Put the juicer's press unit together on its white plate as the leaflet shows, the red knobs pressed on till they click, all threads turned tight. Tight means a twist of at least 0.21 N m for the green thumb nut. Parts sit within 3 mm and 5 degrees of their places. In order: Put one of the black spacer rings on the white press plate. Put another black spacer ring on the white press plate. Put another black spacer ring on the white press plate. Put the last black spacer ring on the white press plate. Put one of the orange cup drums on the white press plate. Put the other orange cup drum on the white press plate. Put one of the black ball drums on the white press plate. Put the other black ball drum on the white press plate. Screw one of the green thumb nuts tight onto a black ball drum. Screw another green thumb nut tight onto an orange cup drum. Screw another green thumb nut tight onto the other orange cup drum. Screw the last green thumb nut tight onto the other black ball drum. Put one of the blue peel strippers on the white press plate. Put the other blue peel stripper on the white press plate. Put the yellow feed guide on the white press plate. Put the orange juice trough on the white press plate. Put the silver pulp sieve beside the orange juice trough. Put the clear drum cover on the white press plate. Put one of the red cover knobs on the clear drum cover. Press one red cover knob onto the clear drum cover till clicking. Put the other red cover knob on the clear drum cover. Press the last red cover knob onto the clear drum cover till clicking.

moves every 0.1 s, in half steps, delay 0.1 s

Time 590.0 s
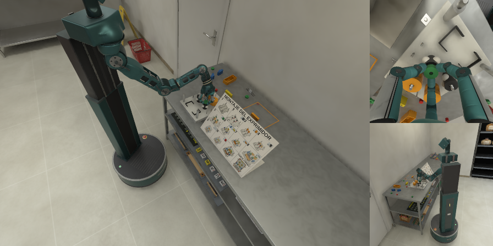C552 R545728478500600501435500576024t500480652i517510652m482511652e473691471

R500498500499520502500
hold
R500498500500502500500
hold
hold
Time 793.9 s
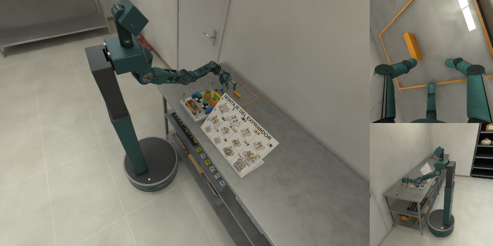C552 R598745530545587480421549536068t500457652i536521652m463521653e506699508

hold
R495518504i509505501m489507501
hold
hold
R497510501
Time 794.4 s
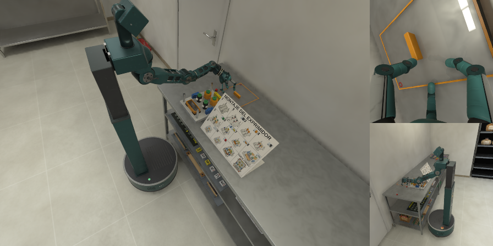C552 R598745530545587480421549536069t500457652i537521652m463521653e506698508

R498498499
R502478496501500503500i508505501m489506500
R504462497503500504500
R504466497i496498499m502499499
R502484501504500500500t500503500i499499499m501499499
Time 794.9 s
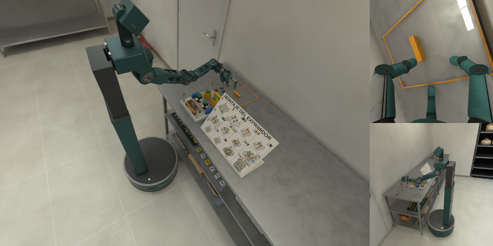C552 R598740530543588481420547537084t500457652i545526654m453527653e506699507

R508498515521508495500t500508500i494497499m507496500
R519498533544516489500t500512500i491495500m510494500
R531492548567526483500t500512500i490494500m510494500
R539482554584534478500t500505500i489494500m510494500
R543468552591540477500t500503500i489494500m510494500
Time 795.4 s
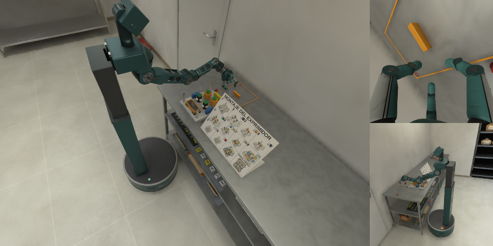C552 R603738538550586507431535563058t500469652i535520653m464521652e508698506

R547458545593542478500i495497500m510494500
R550448533592542480500i495497500m504497500
R550444521591544482500m504498500
R548440507592548483500t500504499i494496498m504498498
R547438493592550485500t500501500i499499500m502499500
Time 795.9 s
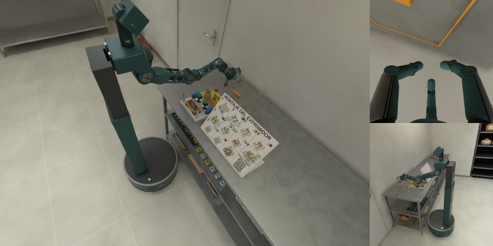C552 R616725548575552542465477591043t500471652i526515653m473515653e511695504

R545438478591550486500
R543440466590552488500t500498501
R537448454589554490500
R533454445588554492500t500499500
R527466435587556493500
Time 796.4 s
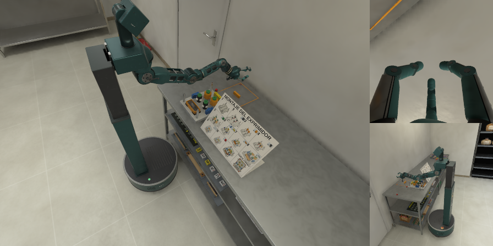C552 R628708540596511525495416554041t500471653i525514653m475515652e514692502

R521474430586558495500
R515488429585558497500
R509498426586558500500
R501510428585558502500
R494518434584560503500
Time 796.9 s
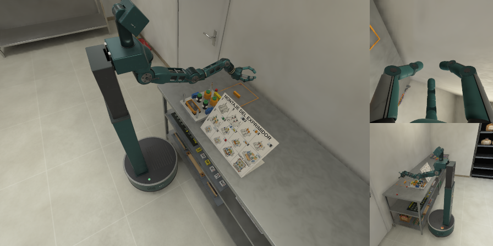C552 R632704520597507478502402478041t500471652i525514653m475515652e518689499

R485530442583560505500
R479536449585562506500
R475542462583562510500
R470544475584562512500
R467546490583562514500
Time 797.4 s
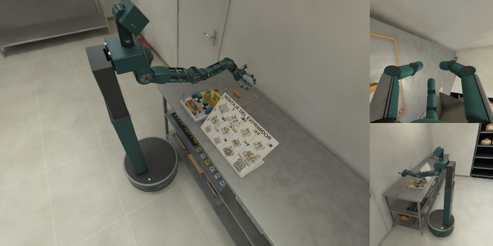C552 R627714506573543447476443421041t500471652i525514653m475515652e520685496

R465546502583562514500
R464540517582560516500
R463536528580560519500
R467524537577556520500
R472516542569552518500
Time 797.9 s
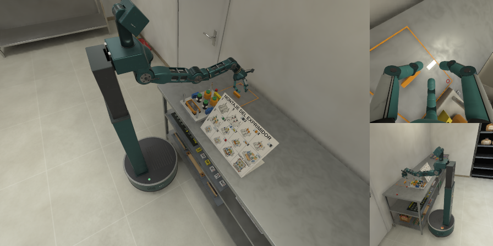C552 R616726510536587466434497425041t500471652i525514653m475515652e523683492

R481508537555542515500
R486502531541530512500
R493500519523516508500
hold
hold
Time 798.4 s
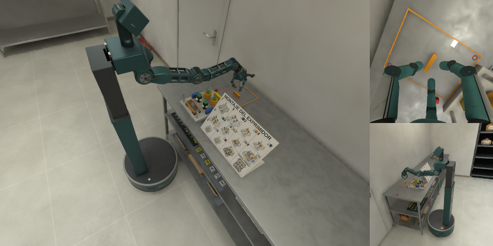C552 R612728518520598494415514448041t500471652i525514653m475515652e524682490

hold
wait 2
R500510500e500510500
R500526500e500526500
R500542500e500538500
R500544500e500540500
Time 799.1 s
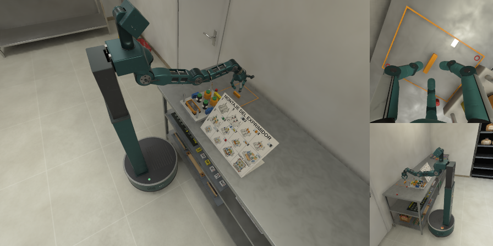C552 R612731518520598493416514448041t500471652i525514653m475515652e524684490

R500536500e500536500
R500520500e502528501
hold
hold
hold
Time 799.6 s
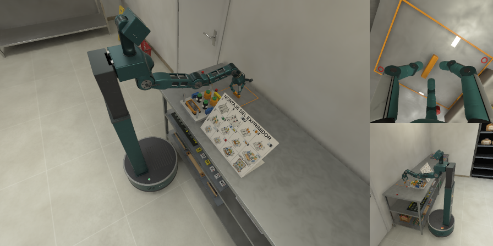C552 R612738518520598493416514448041t500471652i525514653m475515652e524692490

hold
R500504500
R496508503
R495512504499502502500
R495522504
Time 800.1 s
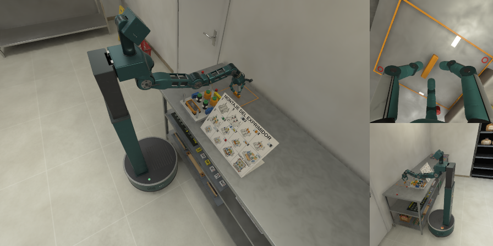C552 R612739518520598493415514448041t500471652i525514653m475515652e524693490

R499528502500500500500t500503500i497498500m502499500
R498534499t500502499i497498499m502499499
R501532498t500506498i491495497m509495497
R500524500t500503500i498499500m503498500
R500514500t500503500i495497499m504498499
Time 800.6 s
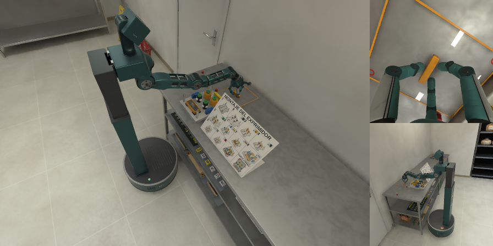C552 R611746519519598493415513449031t500475651i520511651m479512651e523694490

Rt500499501i501501501m498501501
Rt500503501i498499501m502499501
hold
Rt500504500i497498500
Rt500500499i497498500m503498501
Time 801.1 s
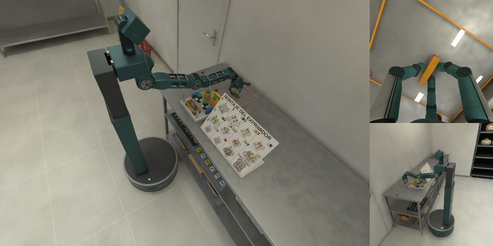C552 R611747519520598493415513449026t500478653i518510653m482511652e523694490

Rt500505498i495497497m504498498
Rt500511496i489493494m510494495
Rt500516493i483490490m516491490
Rt500515493i485491491
Rt500516493i486492492m513493493
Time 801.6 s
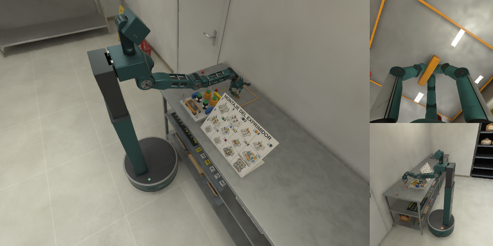C552 R611747519519598493415513449016t500479652i512507650m488507649e523694490

Ri489493494m509494495
Ri490494494
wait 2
R500496500i491493494m507494495
R500488500t500518492i491493494m507494496e500488500
R502474501i491493494m507494496e500472500
R502458501i492492494m507494496e500460500
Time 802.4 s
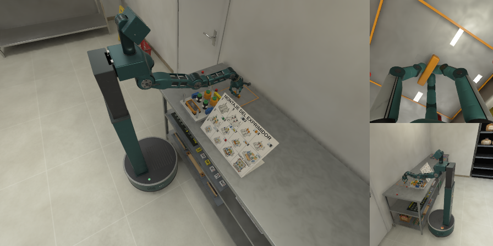C552 R611746519519598493415513449014t500478652i510506650m489506649e523694490

R498446499i492492494m506493495e500458500
R498438499i492492494m506493495e500454500
R500442500i492492494m506493495e500454500
R500454500i492491494m506493495e500458500
R498460499t500518491i493491494m505492495e500460500
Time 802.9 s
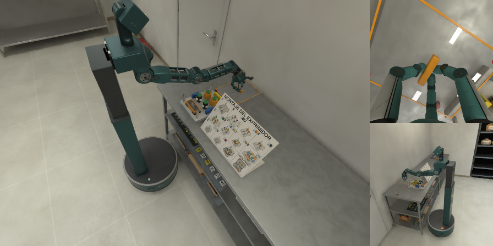C552 R611732519519598493415513449014t500478652i510506650m489506649e523682490

R498456499i493491494m505492496e500458500
R500452500i493491494m505492496e500454500
R499454502i493490494m505492496e500456500
R497456501i493490495m505492496e500458500
R498454499i494490495m504492496e500458500
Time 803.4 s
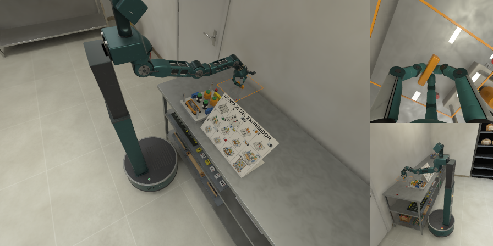C552 R611721519519598493415513449014t500479652i510506650m489506649e523671490

R500454500t500519491i494490495m504492496e500456500
R500456500i494490494m504491496e500458500
R498456499i494490495m504491497e500460500
R498458499i494490495m503491497e500458500
R500466500i495490495m503491497e500456500
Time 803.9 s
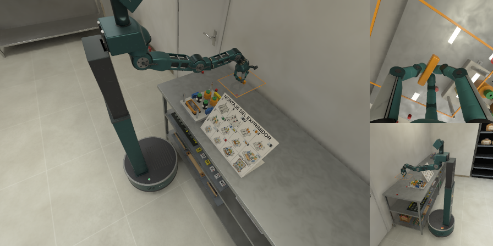C552 R611710519519598493415513449013t500479652i510506650m489506650e523660490

R500480500i495490494m503491496e500470500
Ri495490495m503491497
Ri495490495m503491497
Rt500519490i495490495m502491496
Ri496490495m502491496
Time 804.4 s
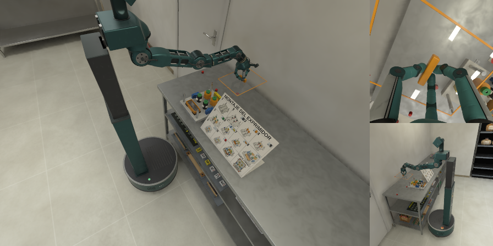C552 R611707519519598493415513449014t500479652i510506650m489506650e523654490

Ri496489495m502491496
R492496498i496489495m502491497
R474498489i496489495m502491497
R456502481i496489495m501491497
R436502471501500503500i497489496m501491498
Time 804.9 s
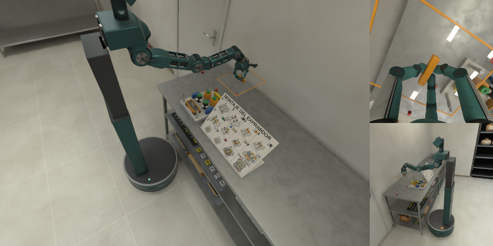C552 R608707517519598493415513449014t500479652i510506650m489506649e522659490

R421502466i497489496m501491498
R410504460498498504500i497489496m501491498
R405506457t500519490i497489496m501491497
R403506456500500504500i497489496m501491497
R401508455i497489496m501491497
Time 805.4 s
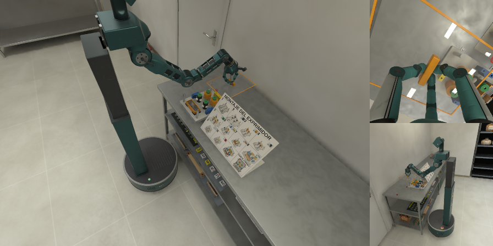C552 R587709508518598493416512448014t500479652i510506650m489506650e508683484

R401508455i497489496m502491497
R401508455498500504500i497489496m502491497
R401506455i497489496m502491497
R403506456500502504500i497489496m502491497
R407508458499502506500i497489496m502491497
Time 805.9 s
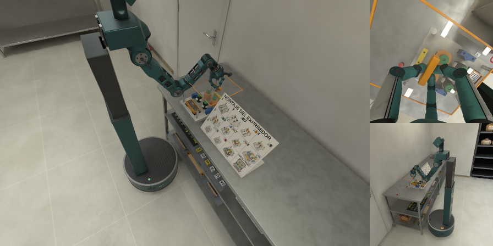C552 R561711496516598493415510448014t500479652i510506650m489506650e492699477

R412508461i497489496m502491497
R431512468i497489496m502491497
R452518479499502502500i497489496m502491497
R476516490i497489496m502491497
Ri497489496m502491497
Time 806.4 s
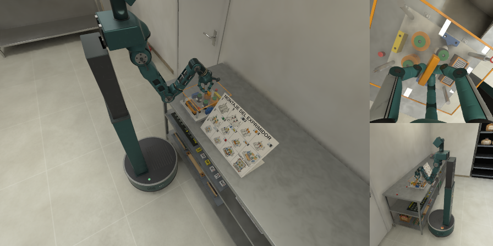C552 R543715488514599492414508449014t500479652i510506650m489506650e478707471

R500500500i497489496m502491497
R500498500i497489496m502491497
Ri497489496m502491497
R500496500499500502500i497489496m502491497
R504494502497502505500i497489496m502491497
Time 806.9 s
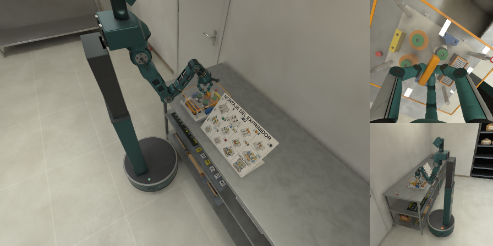C552 R542715488513599492414508449014t500479652i510506650m489506650e476708471

Ri497489496m502491497
Ri497489496m502491497
Ri497489496m502491497
Ri497489496m502491497
Ri497489496m502491497
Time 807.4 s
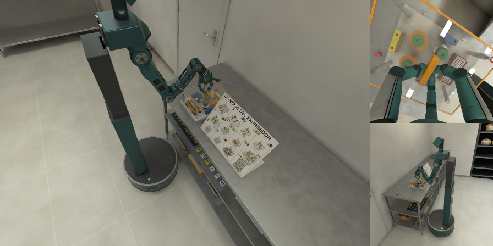C552 R543715489511599491414505450014t500479652i510506650m489506650e478707471

Ri497489496m502491497
R500498500498500499500i497489496m502491497
R500500500i497489496m502491497
R497504501498500499500i497489496m502491497
R497506501i497489496m502491497
R498506499i497489496m502491497
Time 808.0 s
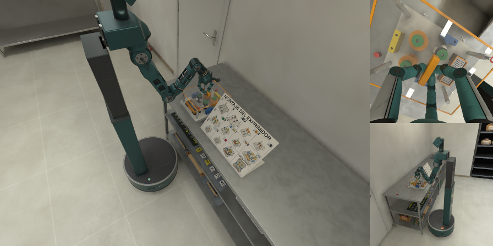C552 R543715488511599490414505450014t500479652i510506650m489506650e478707472

R500506500i497489496m502490497
R500508500i497489496m502490497
R500508500i497489496m502490497
R500510500i497489496m502490497
R500510500i497489496m502490497
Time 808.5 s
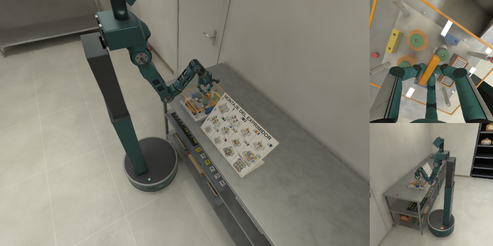C552 R543718488511599490414505450014t500479652i510506650m489506650e476708471

R498508499i497489496m502490497
R498504499i497489496m502490497
Ri497489496m502490497
Ri497489496m502490497
Ri497489496m502490497
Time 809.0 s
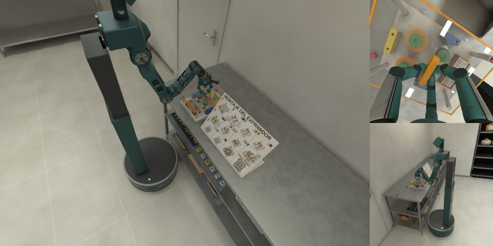C552 R543720488512599490414505450014t500479652i510506650m489506650e475708471

R500500500t500513494i497494497m502495498
Rt500503499i499498500m500499500
Rt500499500i501500500m499500500
Rt500499500i502501500m498501500
Rt500499500i502501500m498501500
Rt500499499i503502500m497502500
R500494500t500498499i503502500m497502500
R500474500t500496499i509505501m492505501
R506454510500498500500t500496501i508505502m493504502
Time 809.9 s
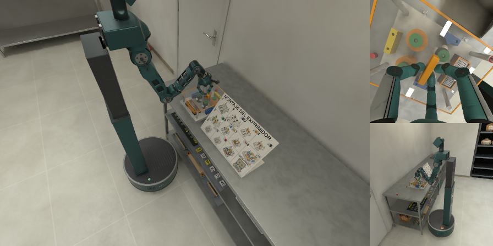C552 R543719488511599490414505450022t500475652i514508650m485508650e475708471

R523452534501492503500t500499501i507504502m494504502
R540462557503488506500t500501501
R551486574503484508500m498501501
R557504582503484508500
R558512584505484507500
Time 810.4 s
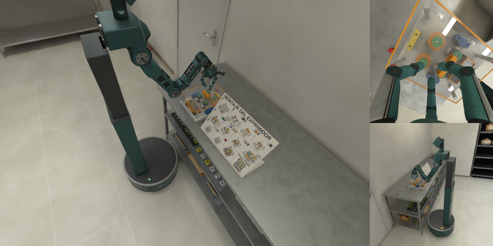C552 R551711501508599492419502442034t500473653i522513652m478513652e488701477

R558512584506486505500
R556514583506486505500
R556518583506486505500
R555530581506488505500
R549546571505490503500
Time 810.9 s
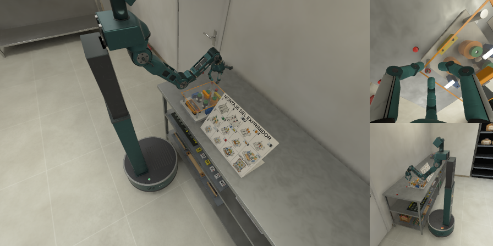C552 R566715523502600497427499432035t500474653i522513652m478513652e499691487

R536570553505494503500
R524586533504496500500
R513592518
R507584508
R503568504
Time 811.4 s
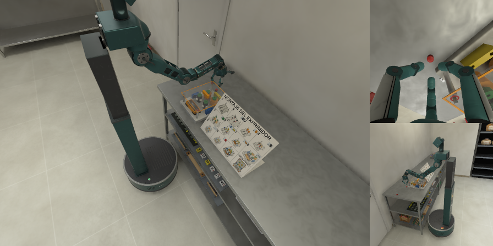C552 R573734534499600499430499429035t500474653i522513652m478513652e503685491

R501546503
R500524500
hold
hold
R500498500
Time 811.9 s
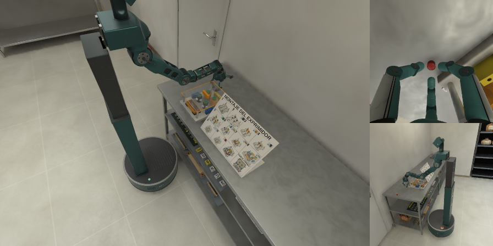C552 R573742534500600499430500429035t500474653i522513652m478513652e503686491

R500502500
R500512500
R500522500t500504500i497499500m503498500
R500526500501500503500t500503499i497498499m504498499
R500524500t500501500i500500501m500500501
R501516498t500502499i499499499m502499499
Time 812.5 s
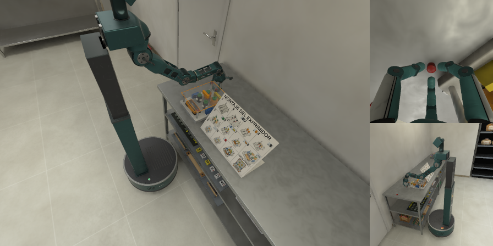C552 R573746534499600500430499429030t500476652i520512652m480512652e503686491

R500508500t500506498i494496497m506496497
R500504500501498498500t500503500i498499500m503498500
Rt500503501i498499501m502499501
Rt500502502i500500502m501500502
Rt500503501i497499501m503498501
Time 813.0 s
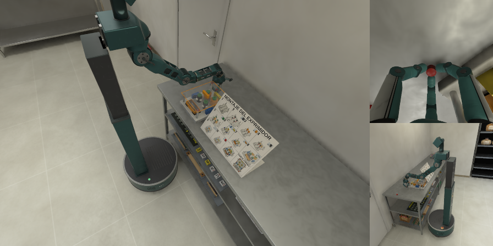C552 R573749534500600500430500428023t500480652i518510652m483510652e503686491

Rt500505500i496498500m504498500
R500492500t500506500i496498500m505497500
R498470499t500504498i496498498m505497498
R498442499t500508495i490494494m511494493
R496416498t500512493i484491490m516491489
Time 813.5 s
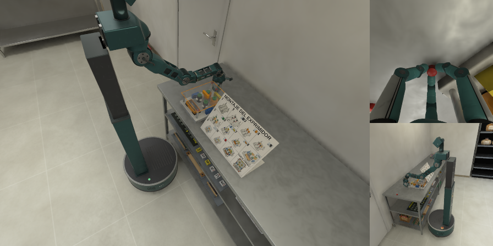C552 R573746534500600500430500428018t500484654i516509653m485509654e503686491

R492400494t500513493i484491490m517491489
R483394489t500512494i485491491m516491491
R472404481
R455424470
R445450462
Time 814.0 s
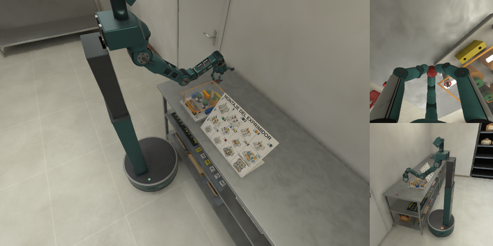C552 R570721532501600501430501428015t500485652i515508651m486508652e502686490

R451482468
R466506478
hold
R496506498
hold
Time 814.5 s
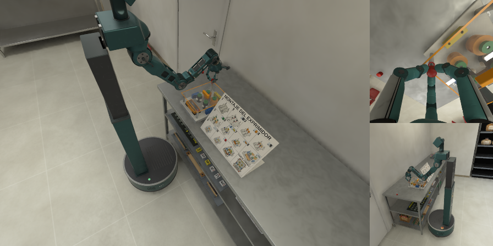C552 R560716525500600500430500428015t500485652i515508651m486508652e497693487

R500500500
R500500500
R500502500499500497500
R502504501499500493500
R500506500
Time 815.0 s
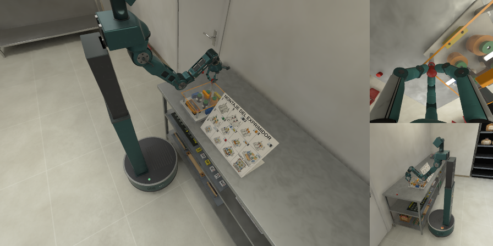C552 R560717525500600500430500428015t500485652i515508651m486508652e497693487

R500508500
R500508500
R500510500
R500510500
R500510500
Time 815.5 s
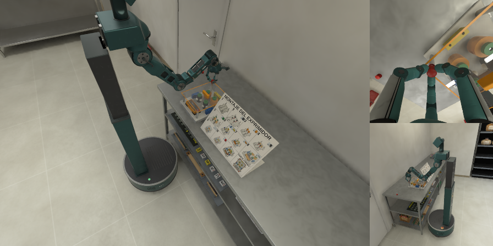C552 R560718525503600500430502428015t500485652i515508651m486508652e495694486

R500508500
R500508500t500508496i490495495m511494494
Rt500502499i498499499m503499499
Rt500499500i501500500m499500500
Rt500499500i501501500m499501500
